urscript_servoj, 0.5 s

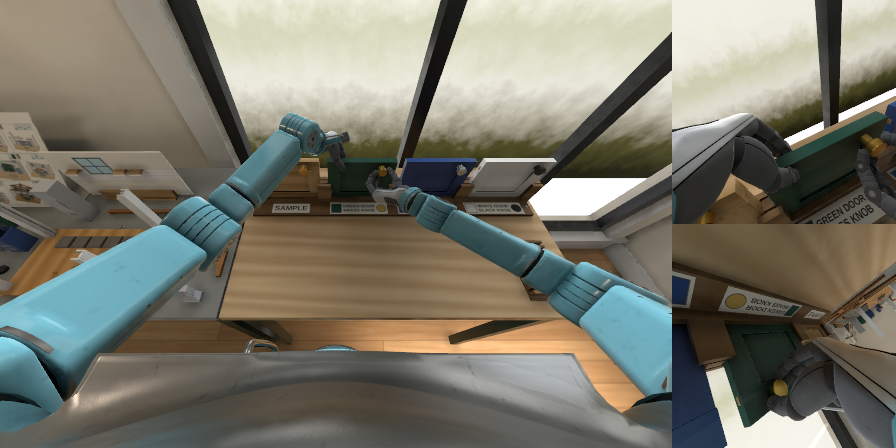R joints 39 37 -61 89 -4 -13 -59, 610 -141 162, 100 0 1, 0 87 -49, 22, tips 14 28 124, 24 65 125, 7 66 125. L joints 58 -1 -40 53 28 -55 42, 647 -19 171, 0 -43 -91, -100 0 0, 13, tips 14 -33 124, 22 -61 126, 8 -61 125. Torso joints 387. Base. Head 0 56. Camera 113 0 632, 56 0 -83, 0 -100 0
servoj([0.6885, 0.6381, -1.0609, 1.5532, -0.0635, -0.2303, -1.0377]) # right
rq_move(196) # right
set_thumb([0.014, 0.028, 0.124]) # right
set_index([0.024, 0.065, 0.125]) # right
set_middle([0.007, 0.066, 0.125]) # right
servoj([1.0047, -0.0254, -0.6983, 0.9291, 0.4938, -0.9579, 0.7260]) # left
rq_move(221) # left
set_thumb([0.014, -0.033, 0.124]) # left
set_index([0.022, -0.061, 0.126]) # left
set_middle([0.008, -0.061, 0.125]) # left
set_torso([0.387])
set_base([0.000, 0.000, 0.0000])
set_head([-0.0003, 0.9782])

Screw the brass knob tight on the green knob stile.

servoj([1.1125, 0.5168, -1.5793, 1.6079, 0.1254, -1.0631, -1.5851]) # right
rq_move(178) # right
set_thumb([0.014, 0.025, 0.124]) # right
set_index([0.024, 0.068, 0.125]) # right
set_middle([0.007, 0.069, 0.125]) # right
servoj([1.0046, -0.0256, -0.6990, 0.9236, 0.4949, -0.9554, 0.7221]) # left
rq_move(255) # left
set_thumb([0.017, -0.062, 0.112]) # left
set_index([0.020, -0.044, 0.119]) # left
set_middle([0.006, -0.049, 0.120]) # left
